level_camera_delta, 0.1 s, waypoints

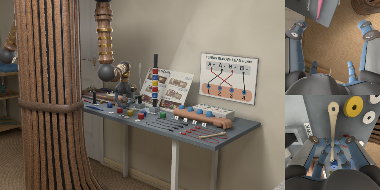R -118 668 2440, 0 100 1, -100 0 -4, 16, tips 0 -18 178, 18 1 177, 1 18 177, -17 -1 177. L -783 507 2754, 10 99 6, 46 1 -89, 195, tips 0 110 179, 110 0 179, 0 -110 179, -110 0 179. Base. Camera 706, 0 23 97, 100 -1 0

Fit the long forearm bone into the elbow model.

R485444532515534499486t500506497i492495496m497492496r507504496 L500500500500500500500 B499500500
